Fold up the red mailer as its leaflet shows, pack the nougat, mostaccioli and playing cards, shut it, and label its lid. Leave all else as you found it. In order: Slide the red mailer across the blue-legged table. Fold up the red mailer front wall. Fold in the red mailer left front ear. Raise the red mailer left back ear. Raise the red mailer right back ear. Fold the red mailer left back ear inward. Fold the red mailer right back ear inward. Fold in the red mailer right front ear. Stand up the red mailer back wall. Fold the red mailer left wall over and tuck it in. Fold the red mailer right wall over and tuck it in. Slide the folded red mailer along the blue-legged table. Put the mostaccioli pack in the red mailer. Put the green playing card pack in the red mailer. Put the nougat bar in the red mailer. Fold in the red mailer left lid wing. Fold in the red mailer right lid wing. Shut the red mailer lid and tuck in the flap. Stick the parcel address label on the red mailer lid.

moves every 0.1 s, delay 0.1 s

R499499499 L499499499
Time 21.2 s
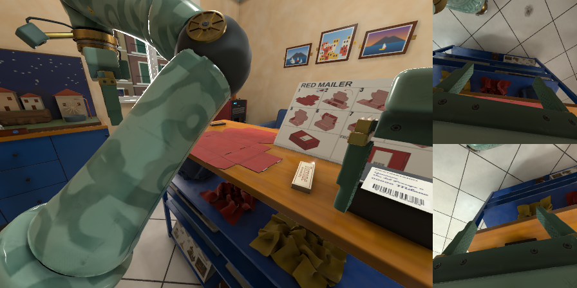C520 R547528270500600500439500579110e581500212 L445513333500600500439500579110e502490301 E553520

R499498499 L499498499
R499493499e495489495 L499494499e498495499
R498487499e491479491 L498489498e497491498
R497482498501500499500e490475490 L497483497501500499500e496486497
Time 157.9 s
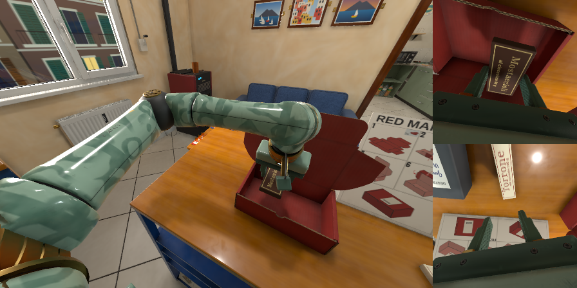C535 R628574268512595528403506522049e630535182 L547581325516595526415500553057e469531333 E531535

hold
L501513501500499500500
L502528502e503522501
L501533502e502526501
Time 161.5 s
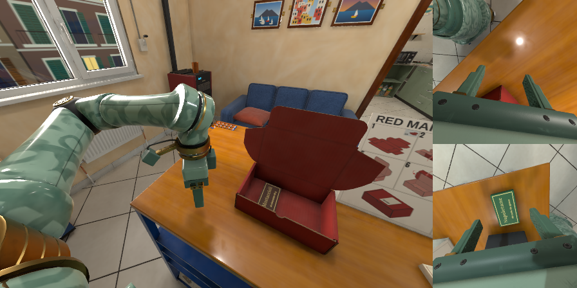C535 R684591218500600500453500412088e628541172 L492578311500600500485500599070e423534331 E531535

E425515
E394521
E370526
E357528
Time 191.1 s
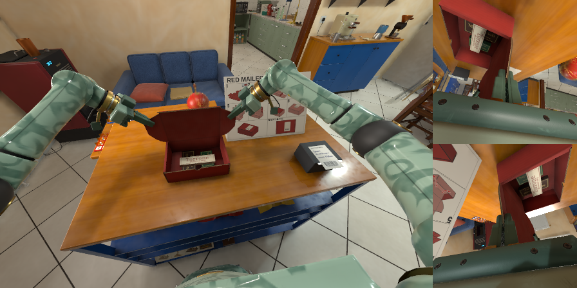C547 R517586369436577510485500401003e596557308 L445586359560576524462501592002e394563278 E491547

R500500500501502500500 L500500499500497500500
R500501498501510500500 L501501496500485501500
R500502495501520501500 L503502492501473501500
R499502493501526500500 L505502490500470501500
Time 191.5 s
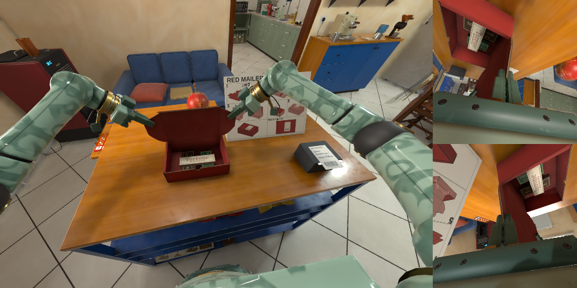C547 R517586369437576514479501402002e598557307 L445585358557576531453500588002e392564275 E491547

R498502493500529500500 L506502492498471500500
R496503493499532500500 L507502494498469500500
R495503493499533500500 L508503494498468500500
R494503494499534500500 L509503495498467500500e511502511
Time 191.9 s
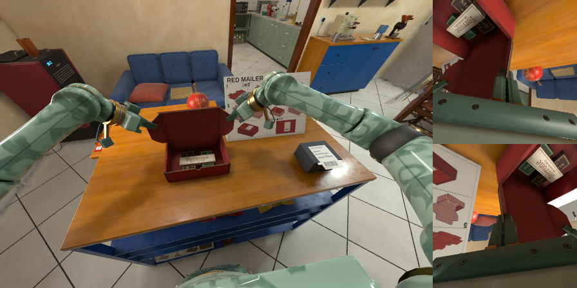C547 R516586366448575540440501420003e603557304 L448585355536575555417499556002e387565269 E491547

R493503495499534500500 L510503497497467500500e518503518
R492503497499534500500 L510503498498468499500
R492503499499532500500 L510503500498470500500
R493502500499528500500 L509503501498473500500
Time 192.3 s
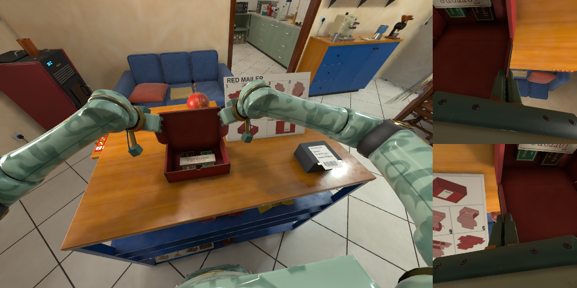C547 R512587363474575560409500460003e595556309 L452585353506575566400500509002e393566276 E491547

R496503500500521500500 L507504501500480500500
R499505497505512501500 L505506496504489500500
R502508492510505502500 L503509491509497501500
R505512487516502503500 L502513486515499503500
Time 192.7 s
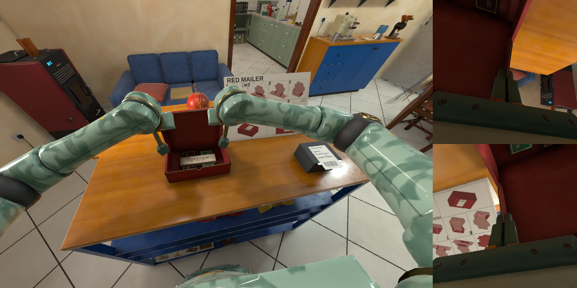C547 R510587361493573568401500490003e584556313 L455586353485573567403501477002e402566283 E491547

R505515483521501503500 L502517482520499504500
R505518482523502503500 L502520481522499504500
R505520482524502504500 L501522481523499504500
R504521483524501503500 L500523483523499504500e497520482
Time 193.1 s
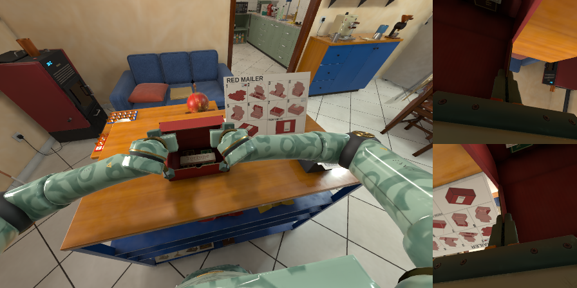C547 R511593354490547588401497490003e588568308 L457591345482546587402503478002e398576274 E491547

R504521485523501503500e498525487 L500523485522499504500e501517486
R503518489519501503500e496520489 L500521488518498503500e505517489
R503515492516501502500e495517491 L500518491514498502500
R502511495510501502500e495512493 L500513493509499501500
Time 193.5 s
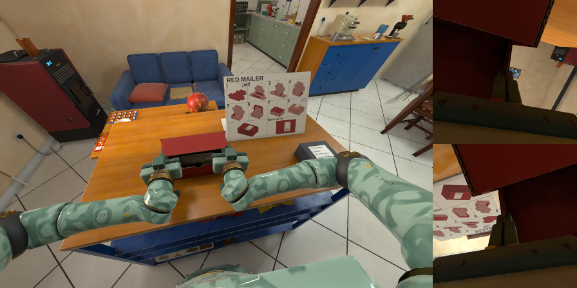C547 R512601347488513598401495488003e589578301 L458599338480512597402505480002e398583267 E491547

R501505497505501501500e497507496 L499508496504499501500
R501502499502501500500e498503498 L499505497
hold
hold
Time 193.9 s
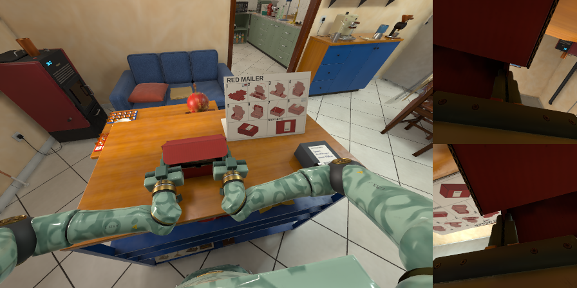C547 R512604345487501599401495488003e587582300 L458602337480501598402505480002e400586266 E491547

hold
R501501500 L500503499
R501502500500502500520
L500503499
R500501500
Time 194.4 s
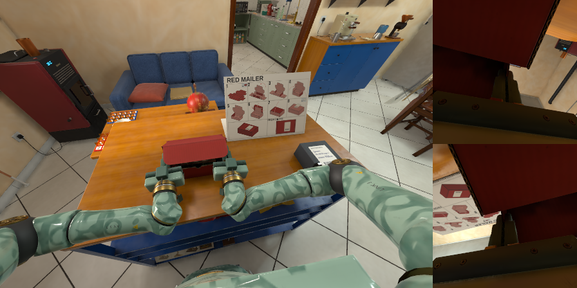C547 R512605346488501599401495488007e587582299 L458602337480501598402505480002e400586266 E491547

hold
R501500497500500500509
R506498480
R510496464499499499500e512510487
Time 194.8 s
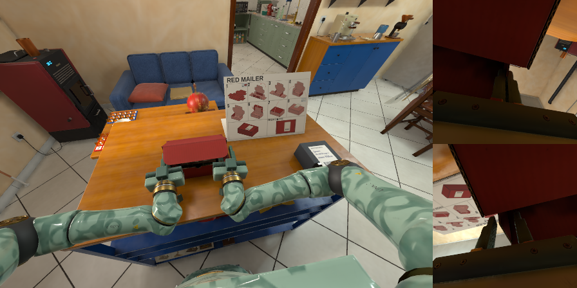C547 R512605345489501599401495489031e587583299 L458602337480501598402505480002e400586266 E491547

R511495472499499498500e512503492
R512494491498497497508
R521490511495492491500
R531485524491487484504
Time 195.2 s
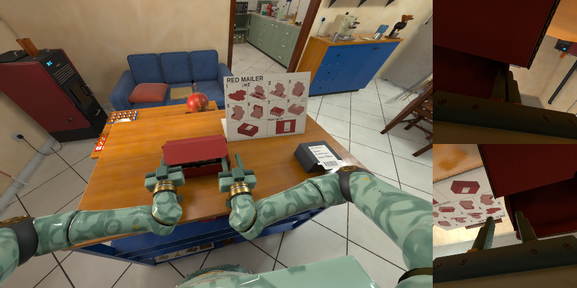C547 R517603335486504599401497486039e593583296 L458602337480501598402505480002e400586266 E491547

R533480528487483480500e552416506
R528477526485482479500e548414494
R515476519485482478500e532426489
R502475512485481478500
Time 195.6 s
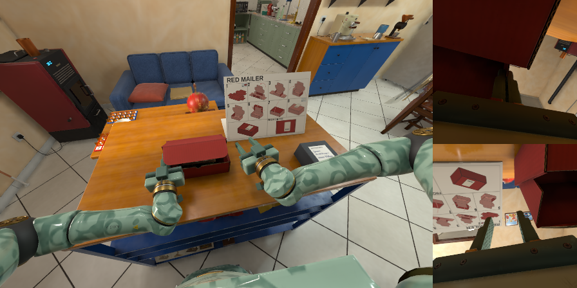C547 R530595346468528591410519462043e614551297 L458602336480501598402505480002e400587266 E491547

R495474509484481478500e507444493
R493474507484480477500e496448497 Le500500500
R487476503485480478500e484453504
R480481498485481479500e473457511
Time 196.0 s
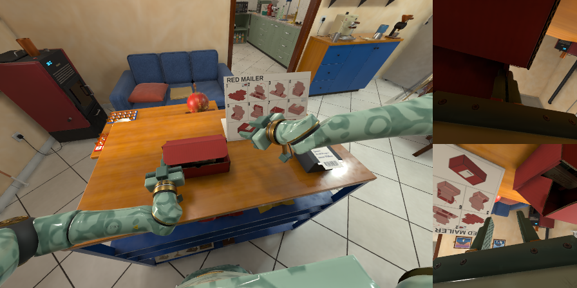C547 R530584350459560569435534432043e618525294 L458602336480501598402505480002e400586266 E491547

R470489491485481477500e456454518
R461494485485480476500e441458522
R457496481484480476500
R457499479484480477505
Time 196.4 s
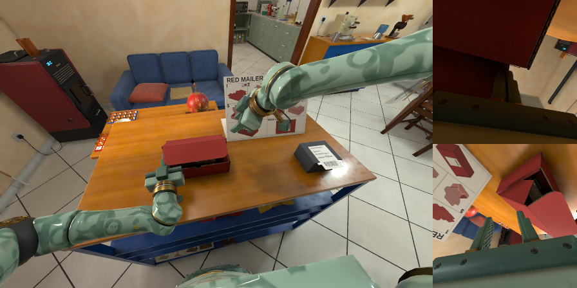C547 R518578348467585541470532410043e599506302 L458602337480501598402505480002e400586266 E491547

R457507479484481478500
R460516480486483481506
R467522482489486485500
R476522487493491490500
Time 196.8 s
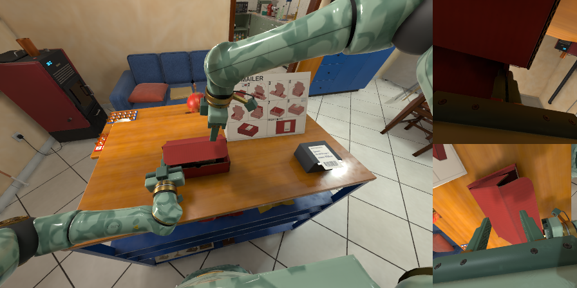C547 R499581339490599513506514401053e569503310 L458602337480501598402505480002e401586266 E491547

R487514493497496495500
R496504497499499499500
hold
hold
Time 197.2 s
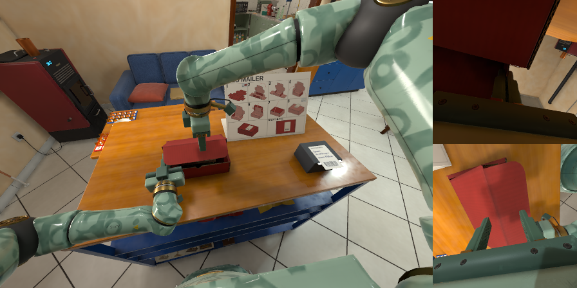C547 R492587336499600506516506401053e557508312 L458602337480501598402505480002e401586266 E491547

R501505503500499500500
R501510505 L501502499
R500508503
R500504501 L501502499499500499520
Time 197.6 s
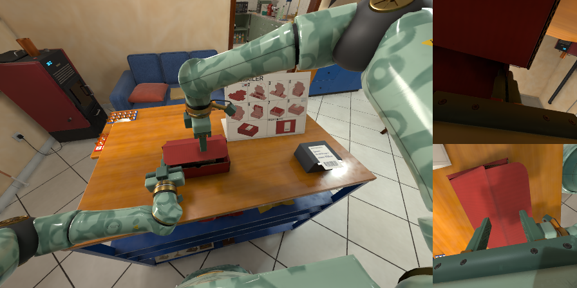C547 R493590337499600505517505402053e557509312 L458602337480501598402505480002e401587266 E491547

R500502500
hold
hold
L500499497499500501509
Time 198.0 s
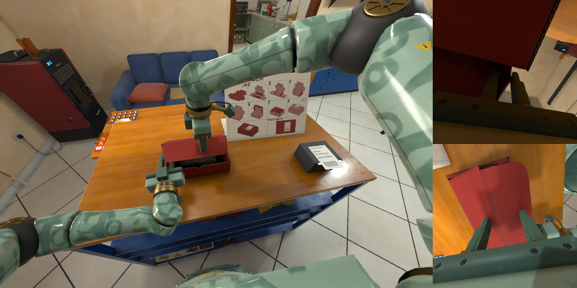C547 R492591337499600505517505402053e557510313 L459603336480502598402506480022e401587266 E491547

L502497479
L502496464500500500503
R501500499 L498496471500501501500
L492495488499502503511e487492496
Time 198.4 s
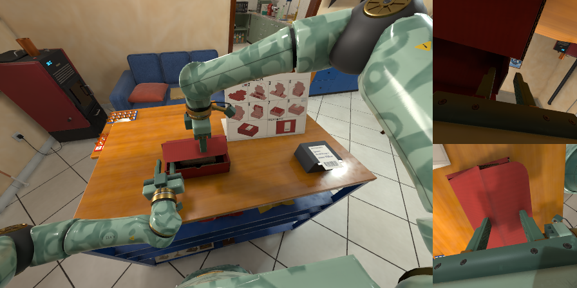C547 R492591337499600505517506402054e557510313 L459602328480503598402505480034e399589261 E491547

L478492504495507507500e470468502
L465487515492512512509e454445499
L459484523489516515500e451429492
L461483528487518518500e458425486
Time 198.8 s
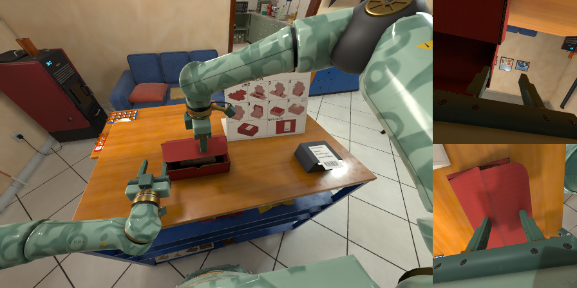C547 R493591337499600505517506402054e557510313 L450598328490508599401493490054e386576260 E491547

L472483532486520520500e472433487
L483484536485521520500e484442493
L489484537485522520500e495448502
L495485537485522521506e505444515
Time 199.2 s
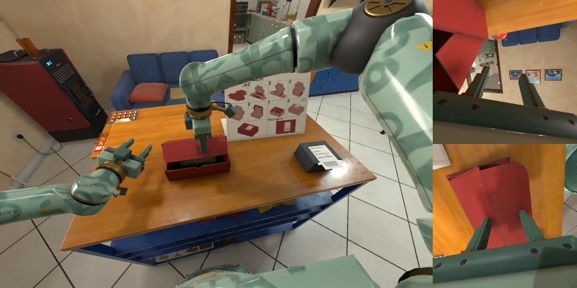C547 R493591337499600505517506402054e558510313 L437592343513528595409465523054e373547256 E491547

Re498498499 L507491539484522521500e521443533
R500500499500499500500e497497499 L519496541485522520507e538443546
L526501537488519518500e551448549
R501500500500500500500 L529506530490515515500e560457546
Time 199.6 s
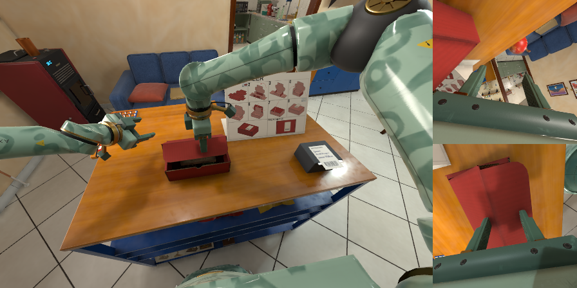C547 R493591337499600506517506402053e557509312 L439589360529555578437450560067e382523269 E491547

L527506526491512513506e562465538
L519502519494508509500e545481524
L513502513496505506500e526497515
L511503510497504505500e510508509
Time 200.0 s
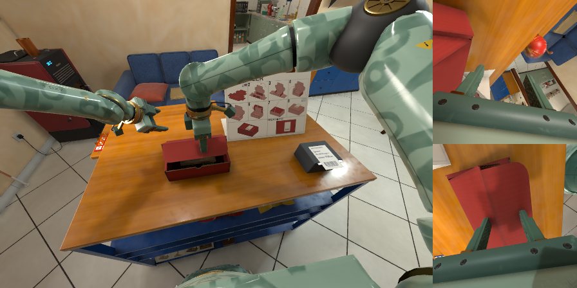C547 R493591337499600505517506402054e557510312 L449591372531570564460448576073e406509285 E491547

L511503509497505505500e501518508
L510503510497505505500
L510503510496505505500
L512504510496505505504
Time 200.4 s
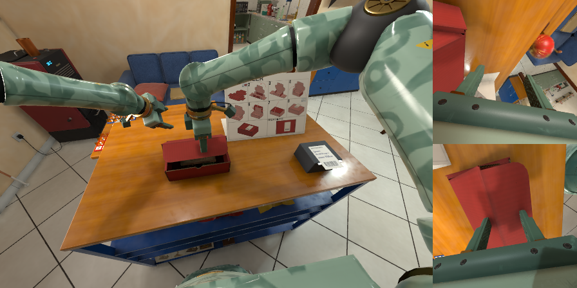C547 R493591337499600506517506402053e557510312 L454593377529576559470449581073e408516289 E491547

L523513513496507506500e518529515
R500500499 L533523514495508507500e530536519
L535531506497504505500
L532533497499501502500
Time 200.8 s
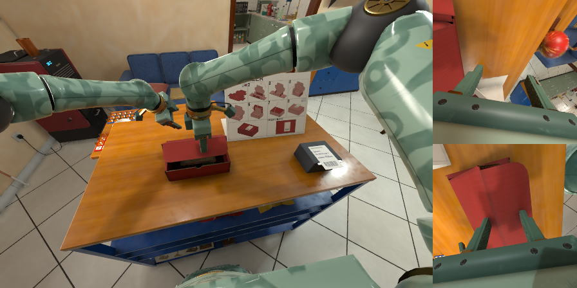C547 R493591337499600506517506402054e557510312 L464598383527582550483453587077e417528295 E491547

L519524492
L508513491e500505500
L503505493e496503499
hold
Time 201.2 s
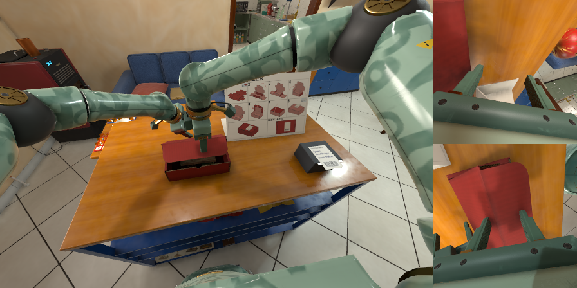C547 R493591337499600506517506402053e557509312 L473609380527583549485454587077e423533298 E491547

hold
hold
R500504501516500502495
R500508503532501505490
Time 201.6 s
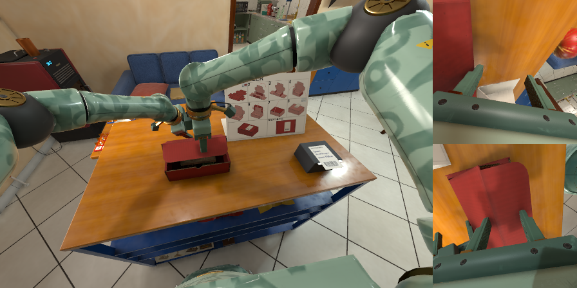C547 R493591337499600509517509402054e557509312 L474610380527583549485454587077e423534297 E491547

R500509502537500507500 L500499499
R500509501536499507493e480490492
R500509504534499506500e482512503
R498506507531500506495e487530512
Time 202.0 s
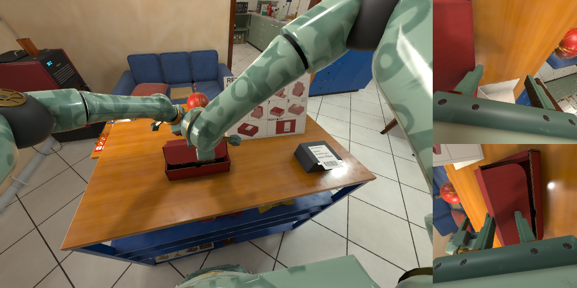C547 R493595339491580559514560421037e552501308 L474609380527583549484454587077e423534298 E491547

R497504507526500506500e493538515
R498504505520500504500e496538513
R500507501512500502500e499532509
R500511498e500522506
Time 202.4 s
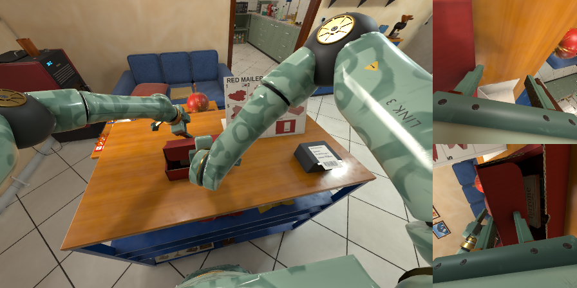C547 R492597340485555583509584446033e548515313 L473609380526583549485454587077e423534298 E491547

R501512497499500500500e500514503
R502512496495501499500e504510503
R502513496490501497500e506504502
R502513496486500496497e508499501
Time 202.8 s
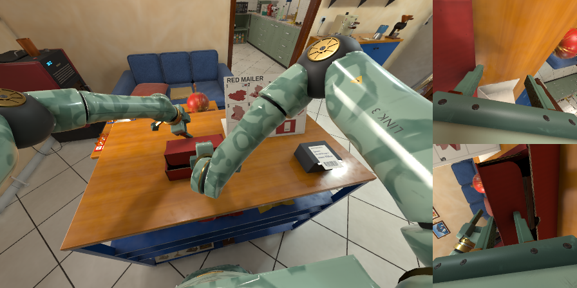C547 R492602337486558580510582443033e549521315 L473609380527583549484454587077e423534298 E491547

R502511497480500496500
R503510497473501495510
R503509494467501493500
R502509490463500493511
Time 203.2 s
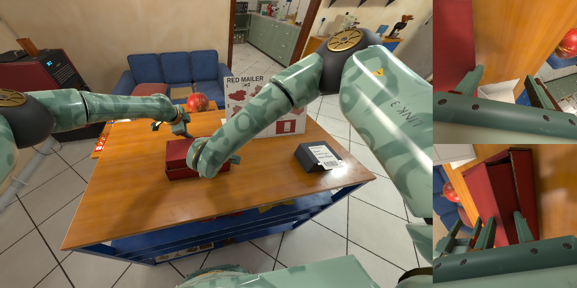C547 R493607335491582556514557419043e555519315 L473609380527583549484454587077e423534298 E491547

R501509489468500496500
R501512491476500497500
R501513494483500497500
R500511497488500498500
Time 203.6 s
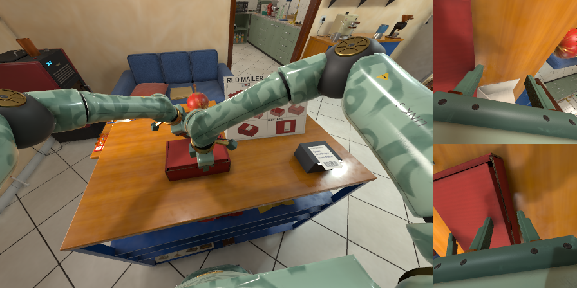C547 R494611331497599517517517403045e559522316 L473610380526583549485454587077e423534298 E491547

R500511498
R500511499498500500500
R500507499
hold
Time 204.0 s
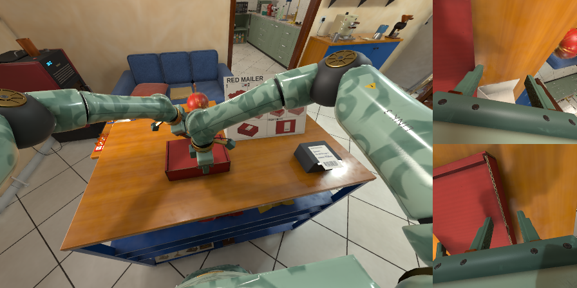C547 R494615331498600509517510402045e558527317 L473610380526583549485453587077e423534298 E491547

hold
R501482498500499501500 L491481506
R502461497502499502500 L480463510
R502463498506498504500 L471456502498499499500
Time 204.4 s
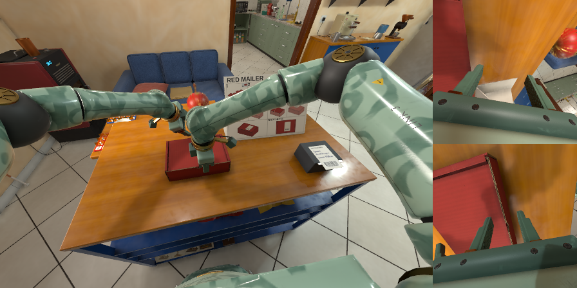C547 R494609330497599511518511402045e559525316 L471604381526583549484454587077e422533297 E491547

R503479499509496506500 L465460488495498498500
R504492500513494509500 L462470475490496497500e467478482
R504497501517493512497 L461480465486494496500e467480480
R506498500520491515500 L462487458483492495500e467485477
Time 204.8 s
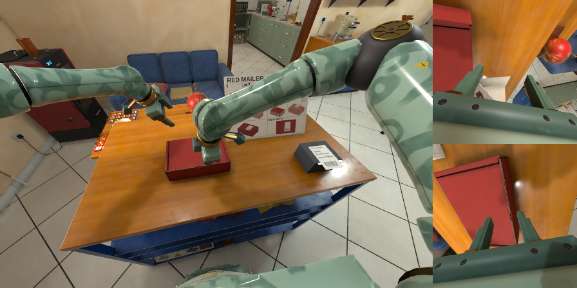C547 R495601330485595527522530407045e568518315 L455589374527587541478464591077e409524291 E491547

R506497499523489517500 L463489454482492495497e468488475
R506496498524489518500 L465494451482491496500e469492474
R506495498524489518500 L468498448481491497500e471497474
R506495498525489518500 L472502445482490499500e473498473
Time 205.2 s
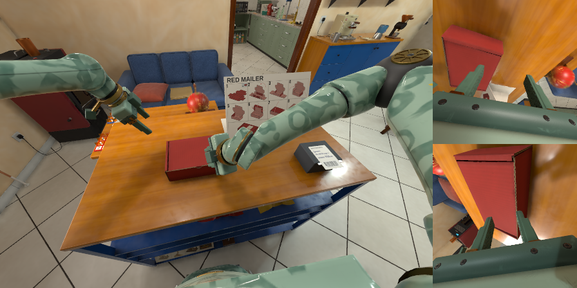C547 R498600330456574551524564427042e583526314 L439585354529593522464489593074e394519280 E491547

R507495498525490518497 L475505444483489501500e474502472
R507494498521492516500 L477506444485489503500
R505496497516493512500 L478508443487489505500
R503498498510496507500 L480511443489488507500e478504467
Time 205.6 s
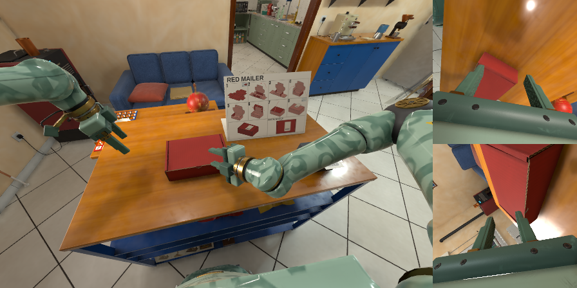C547 R500597328434541563513588455039e600544308 L428587330525597505449508586074e382518266 E491547

L485515444492487509497e480510469
L495522446494487511500e485512476
L503527450496488512500e490514485
L507524459498490511500e495508493
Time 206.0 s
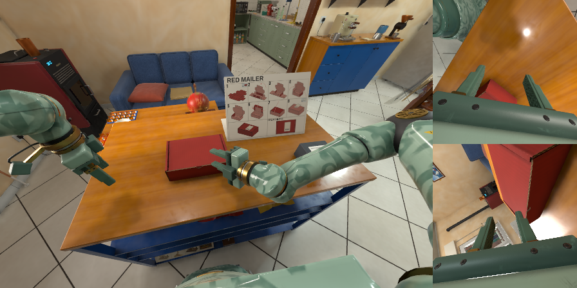C547 R501598328431535563510591461039e604549306 L423595306510599500432507573071e373522253 E491547

L507519469499492508500e498507499
L504511483500495504500
hold
hold
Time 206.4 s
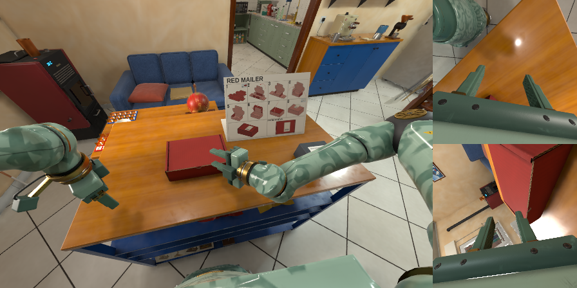C547 R501598329431535564510591461039e604549306 L425602296501600500425500566071e372526252 E491547

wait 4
R500499499
hold
hold
hold
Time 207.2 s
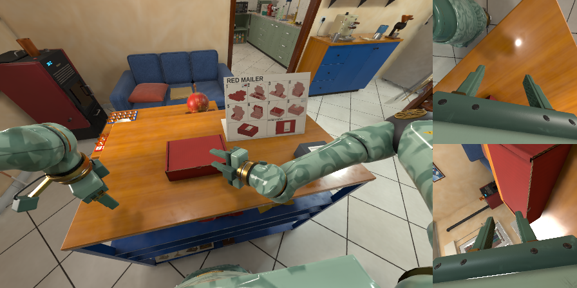C547 R501598328431535563510591461039e603549306 L425602296501600500425501566071e372526251 E491547

B500499500
B499495499
L501499499 B497489498
B495483497
B494477496
